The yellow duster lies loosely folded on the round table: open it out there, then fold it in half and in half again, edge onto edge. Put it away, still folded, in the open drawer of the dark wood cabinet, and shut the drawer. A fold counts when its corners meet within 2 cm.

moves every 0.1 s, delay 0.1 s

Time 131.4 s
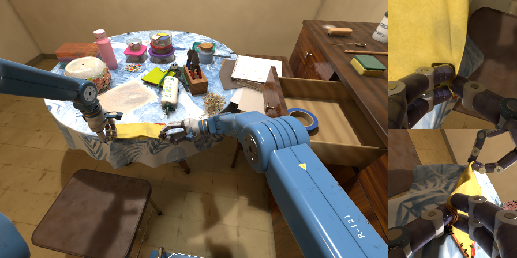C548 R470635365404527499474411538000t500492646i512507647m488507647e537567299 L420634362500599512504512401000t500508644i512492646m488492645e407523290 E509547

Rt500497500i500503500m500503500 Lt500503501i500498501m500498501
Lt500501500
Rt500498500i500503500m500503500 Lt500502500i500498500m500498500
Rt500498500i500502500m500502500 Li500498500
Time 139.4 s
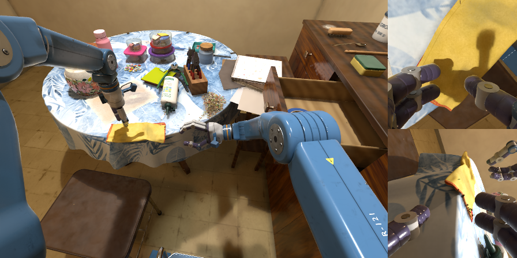C548 R491636364402521506481406528045t500468645i512531646m488531646e549564301 L434622373499600501561501421024t500521646i512480647m488480647e429521298 E509547

L505506498500480500500
L505506498500480500500
L505506498500481500500
L505505498501481500500
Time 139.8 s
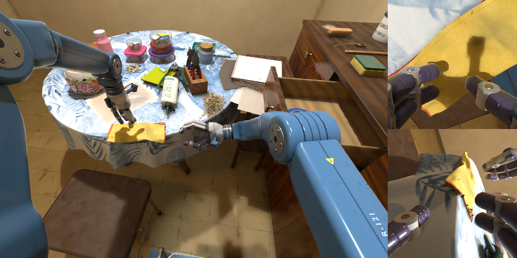C548 R491636364402521506481406528045t500468645i512531646m488531646e549564301 L436625372499600501581501442025t500522646i512479647m488479647e431522299 E509547

L505505498501481500500
L505505498500481500500
L505506498500481500500
L506506498500481501500
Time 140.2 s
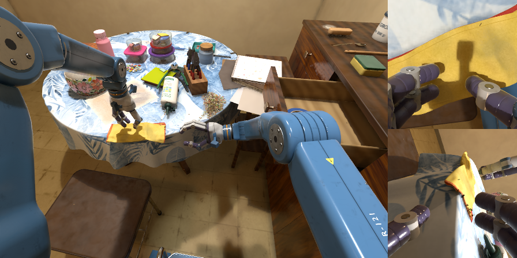C548 R491636364402521506481406528045t500468645i512531646m488531646e549564301 L439628373498600501594502466026t500522646i512479647m488479647e434523301 E509547

L506505498501481501500
L505505498501481500500
L504506498501481500500
L504508498500483500500
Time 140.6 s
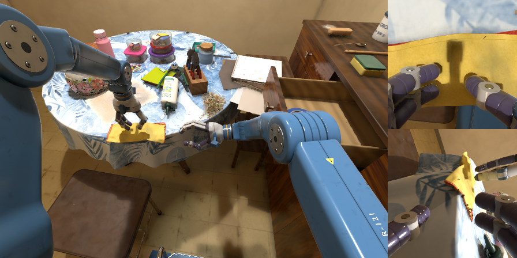C548 R491636364402521506481406528045t500468645i512531646m488531646e549564301 L441630373498600501600502494026t500522646i512479647m488479647e436525302 E509547

L503511498500489500500
L501513498
L499508498
Lt500501500
